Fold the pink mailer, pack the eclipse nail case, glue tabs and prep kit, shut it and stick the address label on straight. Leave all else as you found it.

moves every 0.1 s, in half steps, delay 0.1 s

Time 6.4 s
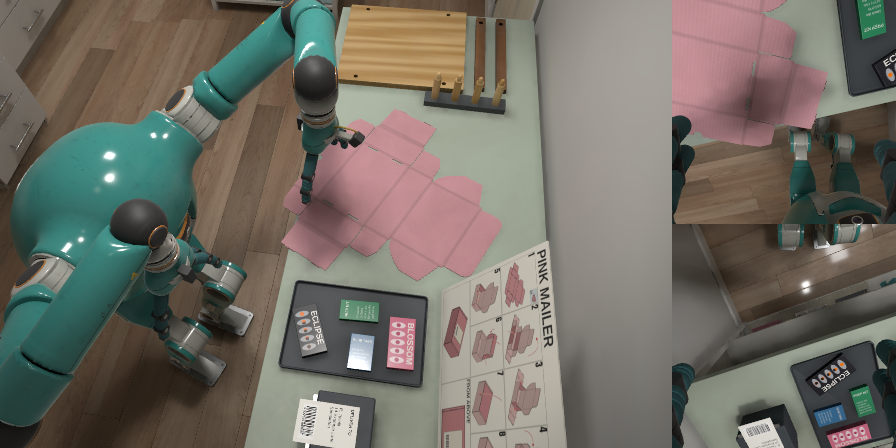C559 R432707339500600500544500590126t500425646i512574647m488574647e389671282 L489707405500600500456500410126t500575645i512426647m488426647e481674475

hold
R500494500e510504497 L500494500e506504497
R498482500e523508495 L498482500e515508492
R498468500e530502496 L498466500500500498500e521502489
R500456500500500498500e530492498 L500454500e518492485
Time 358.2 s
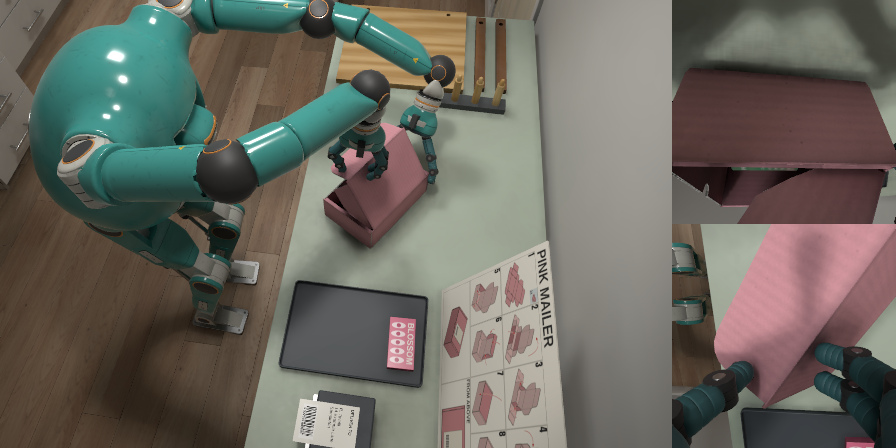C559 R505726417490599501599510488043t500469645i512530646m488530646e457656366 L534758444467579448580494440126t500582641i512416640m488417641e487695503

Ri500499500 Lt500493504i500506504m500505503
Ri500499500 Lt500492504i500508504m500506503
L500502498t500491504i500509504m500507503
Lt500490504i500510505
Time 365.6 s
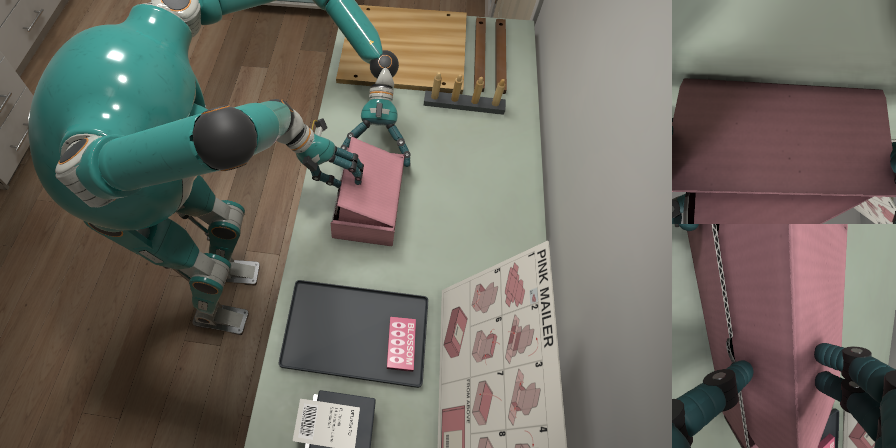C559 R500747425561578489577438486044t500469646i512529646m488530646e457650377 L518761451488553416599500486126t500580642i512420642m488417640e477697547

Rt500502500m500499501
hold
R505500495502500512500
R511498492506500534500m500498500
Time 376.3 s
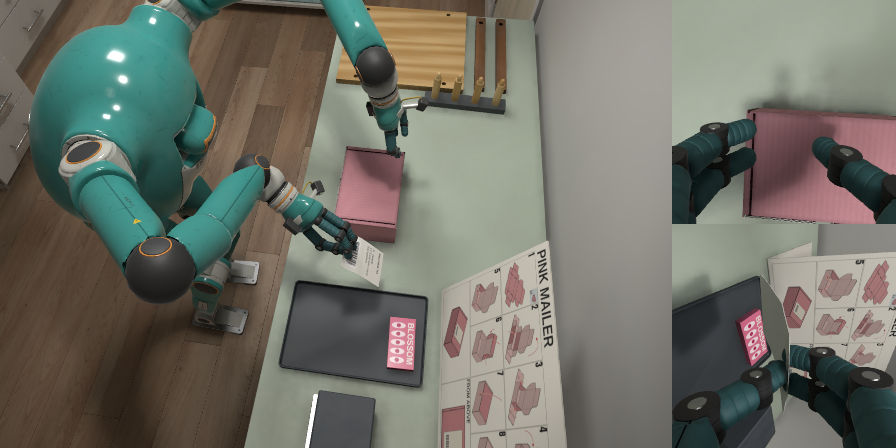C559 R500728377573554457556417491000t500495644i512507646m488506646e444665339 L529729438525597503484507401040t500529645i512472647m488472647e480656501

R519500623499498494500
R517498623e573502618
R515500623501500496500e556476637 L499502496
R513506615499500492500e540470639 L497504480
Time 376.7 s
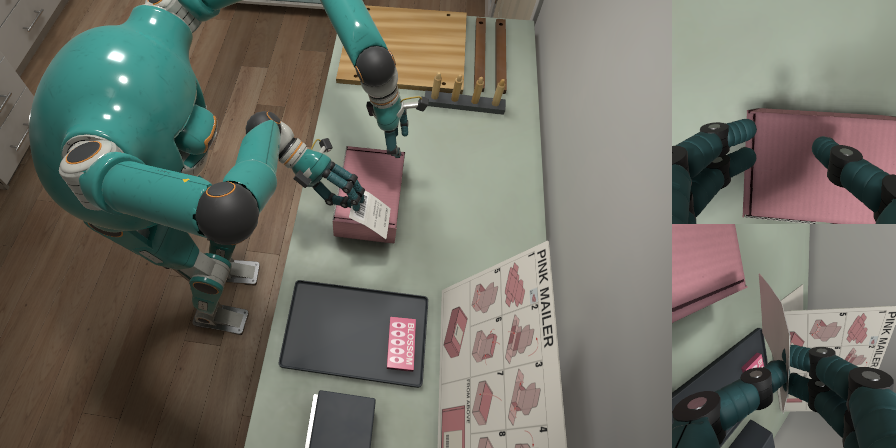C559 R504728404575551457553415492000t500495644i512507646m488506646e460664366 L529729438524597503484507401040t500529645i512472647m488472647e480656501

R511518600499498492500e524476630 L491506459498500502500
R502542562499498492500e519510590 L487512437499498504500
R492560526499500492500m500478487e517530562 L486516427501498504500
R487560506501500494500e510522547 L489510433501498504500
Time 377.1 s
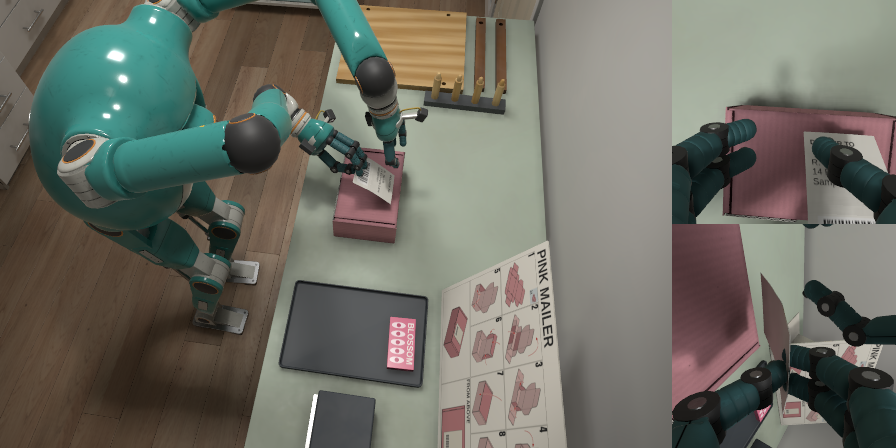C559 R506734422578545457547412493000t500495644i512507646m488506646e464664388 L527731428522597502485506401040t500529645i512472647m488472647e479659489

R480556503e508524535 L489512449
R480546503499500496500e509528527 L495502472
R484540503e506524525
R490526500e503512516 L500502500
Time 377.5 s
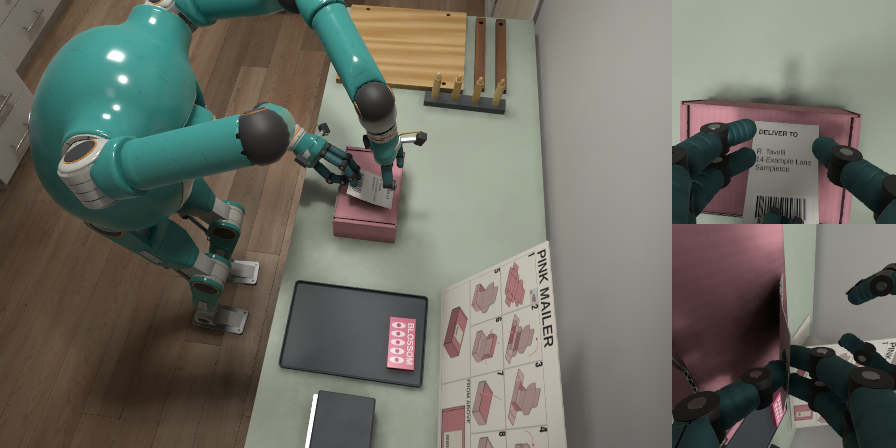C559 R502745423580542457544410493000t500495644i512507646m488506646e466670395 L525733419521598503486506401040t500529645i512472647m488472647e478663482

R496508501e499500508
Rt500521488
hold
L500502500500500502500
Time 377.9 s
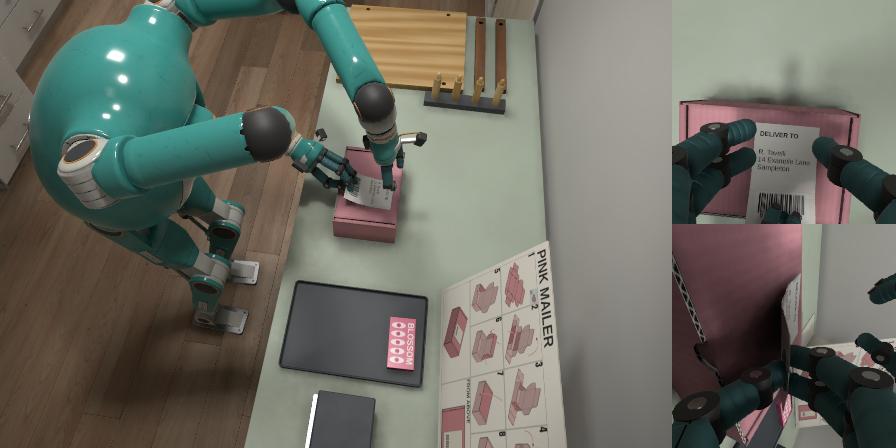C559 R501748423580542457544410493000t500495644i512507646m488506646e466670396 L525733419521598503486506401040t500529645i512472647m488472647e478663482

R505498503 L498514502499500504500
R507500505 L494528503499500506500
R507500507 L490540504500500510500
R507500505 L488546502500502512500
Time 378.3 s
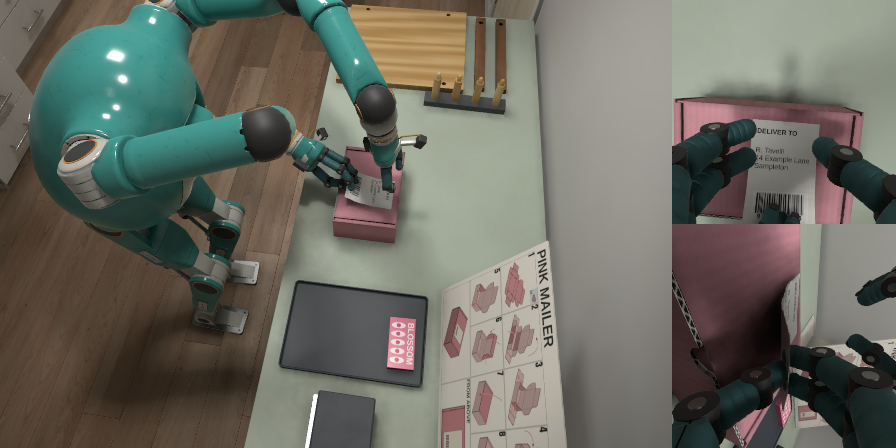C559 R502747423580542457544410493000t500495644i512507646m488506646e466670397 L525737419517599502486505401040t500529645i512472647m488472647e479666482

L490542502500502510500
L492534501499502508500
L496518501
Rm500477486
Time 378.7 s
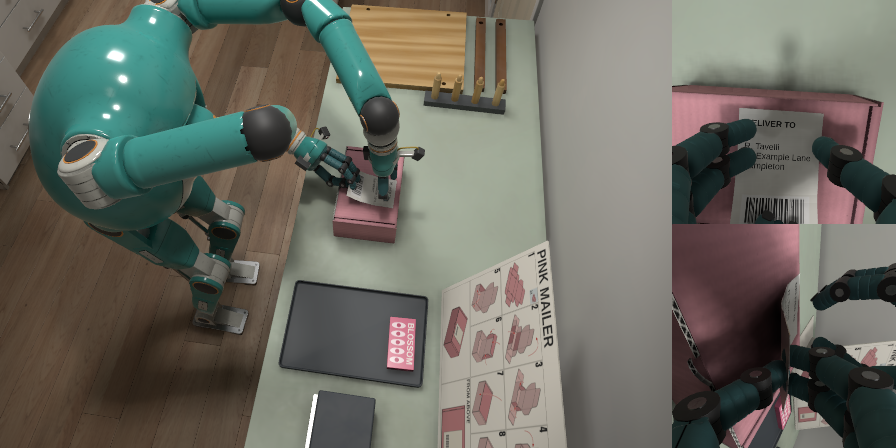C559 R503747424580542457544410493000t500495644i512507646m488506646e466670397 L522746419510600502484503401040t500529645i512472647m488472647e481671482

L500500500
hold
L500502502
L500514502500500502500
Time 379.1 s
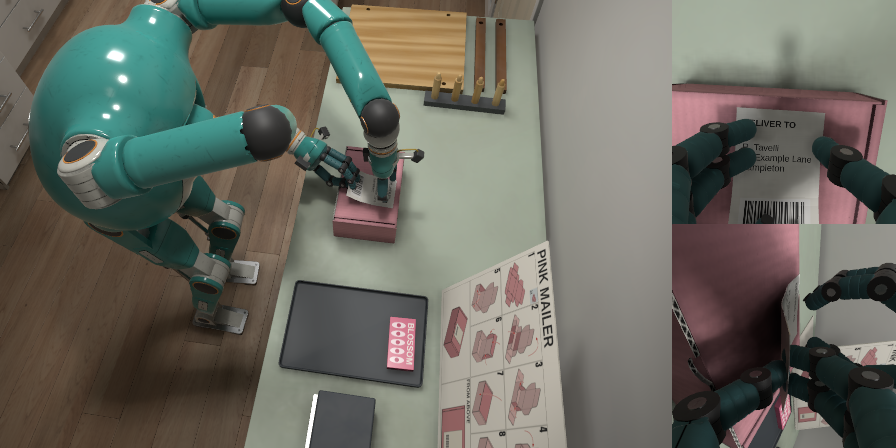C559 R503747424580542457544410493000t500495644i512507646m488506646e466670397 L522746419510600502484503401040t500529645i512472647m488472647e481671482

L500528500501500504500
L502534500499500506500
L502530500499500506500
R500500502 L500518500
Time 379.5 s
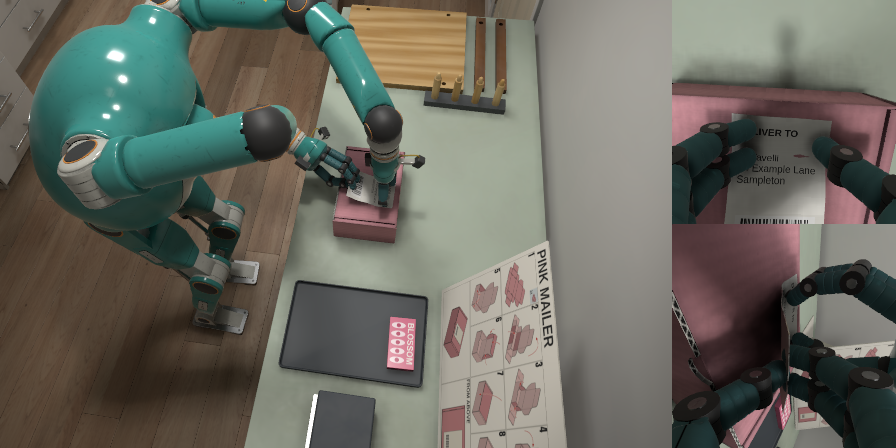C559 R503747424580542457543410493000t500495644i512507646m488506646e466670397 L523751419506600501484502401040t500529645i512472647m488472646e481675481

L500516500
hold
hold
Rt500516492i500485493m500482490 Lt500501501
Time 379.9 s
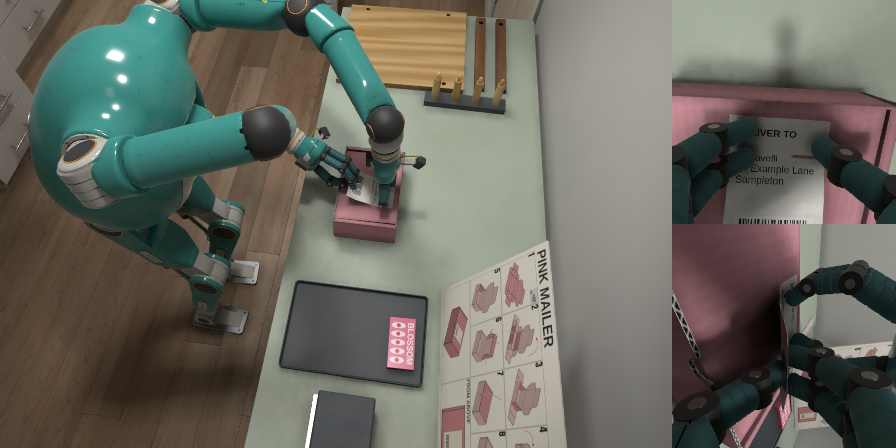C559 R503748424580542456544410493000t500495644i512507646m488506646e466670397 L523751419505600501484502401040t500528645i512472647m488471646e481676481

Rt500506498i500495498m500494497
Rt500499500i500501500m500501500 Lm500501501
Rt500498500i500502500m500502500
Rt500497500i500503500m500503500 Lm500502501
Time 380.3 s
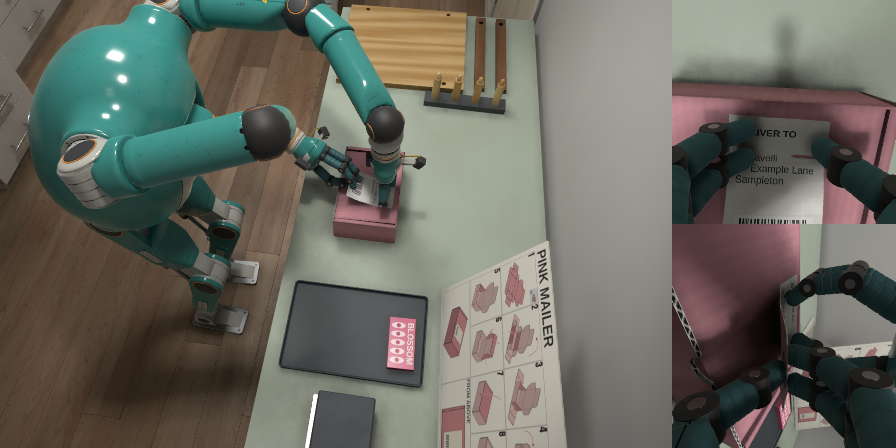C559 R502747424580542457544410493000t500493645i512508646m488508646e466670397 L522751419505600501484502401040t500528645i512472647m488471646e481676481

Rt500496500i500504500m500504500 Lt500502502
Rt500492500i500506500m500507500
Rt500491500i500505500 Lt500502501
Rt500491500 Lm500502500
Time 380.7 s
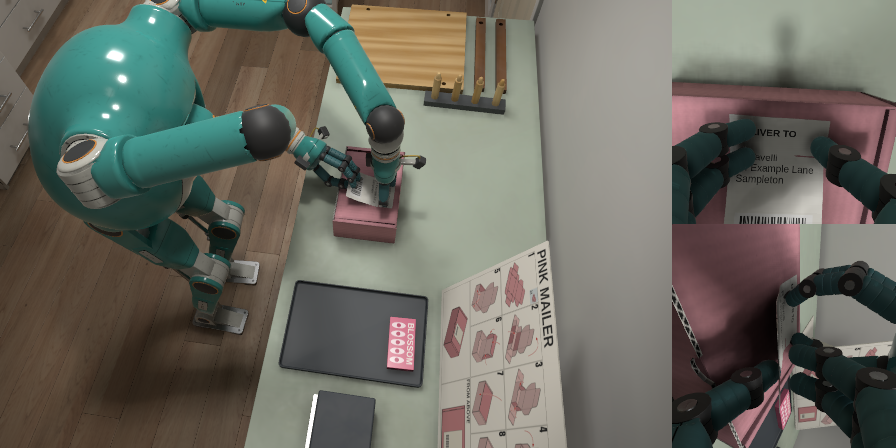C559 R502747424580542457544410493011t500486645i512513646m488513646e466670397 L522751419505600501484502401040t500528646i512472647m488471647e481676481

Ri500502500 Lt500503501
Rt500496501 Lm500502500
hold
R500500498t500500501 Lt500503501
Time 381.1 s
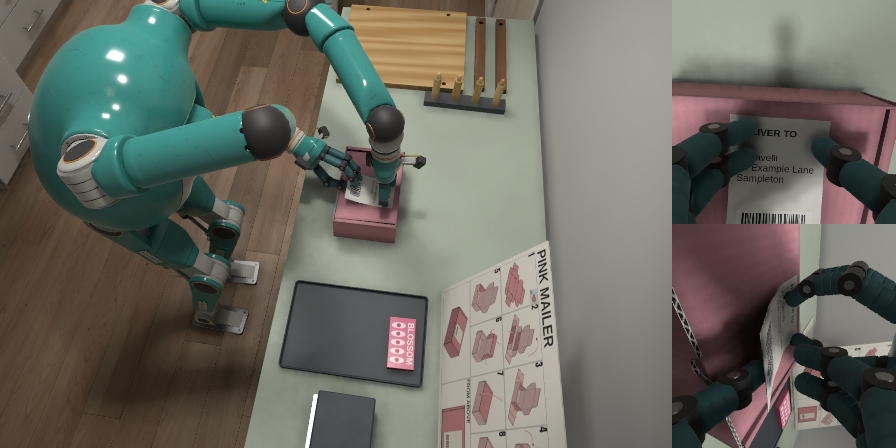C559 R502747424580542457544410493019t500479645i512515646m488515646e466670397 L523751419505600501484502401040t500529646i512472647m488472647e481676481

R488502500 Lm500502500
R472504503t500502500e497492519
R457504507e492482538
R447500511t500503499e488480549
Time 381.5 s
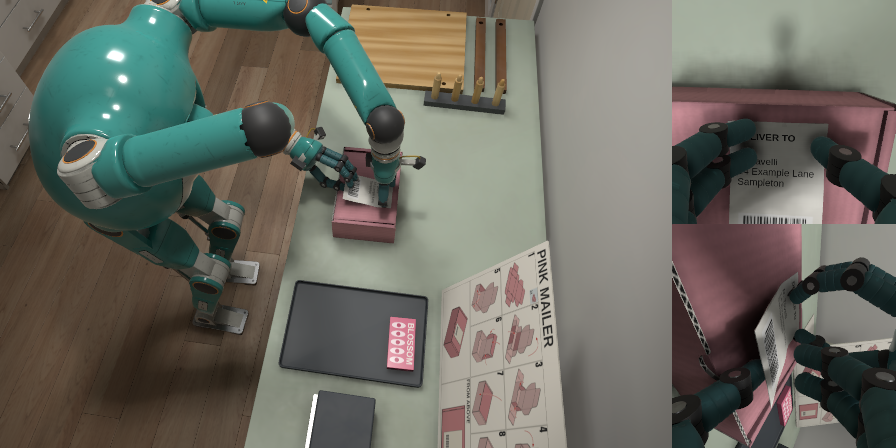C559 R495748425580542457543410493017t500481646i512515646m488515646e465668401 L522751419505600500484501401039t500528645i512472647m488473647e482676481

R451498510e486478549 Lt500504501m500499500
R458498503502502500500t500502500e486474539 Lt500504501
R474488480512508500500e485462509
R490476453524516500500 L498514502
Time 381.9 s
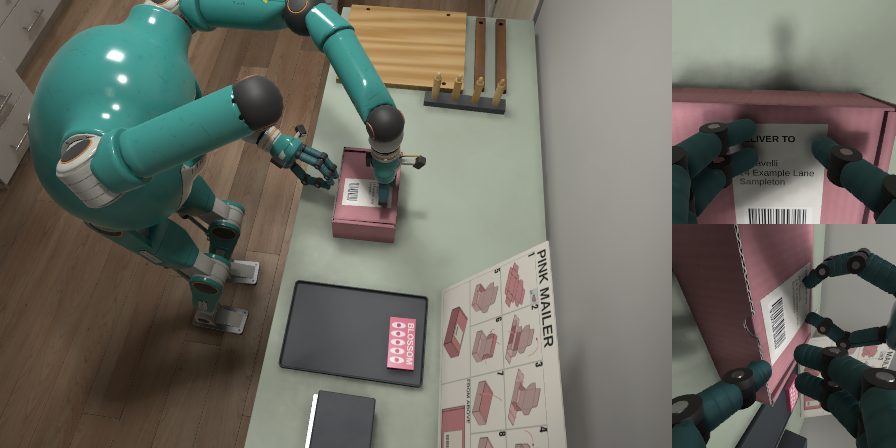C559 R488746424579543457543410489015t500483646i512515646m488515646e462662408 L522751419505600500484501401039t500529645i512472647m488473646e482676481

R496466426537524502500 L489498504504500497500m500498500
R494458406545530503500 L476484504503500495500
R493450398549534500500 L462484504
R491450396551534500500 L451496508t500498500
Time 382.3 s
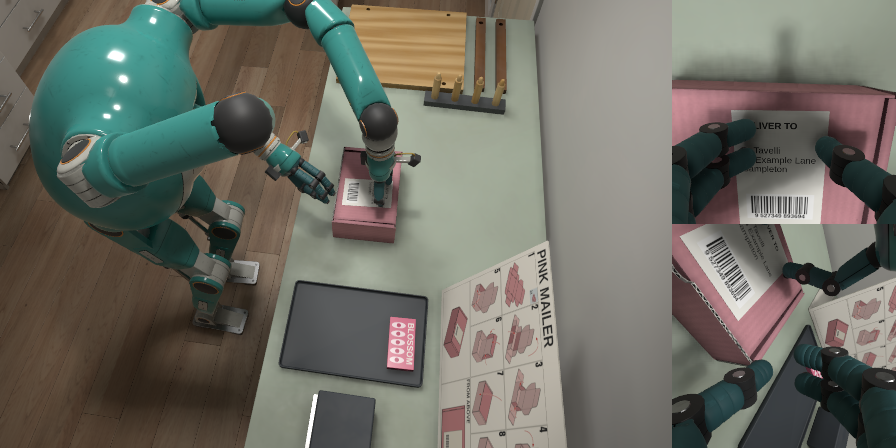C559 R486737405569558457537420453015t500483646i512515646m488515646e458651378 L518749420507600501484502401043t500532646i512472647m488472646e482671485

R491450396549534500500 L465514508500500502500
R493452400549534500500 L486526502501500504500t500498499
R494462416541528501500 L496522501
R495470434531520501500
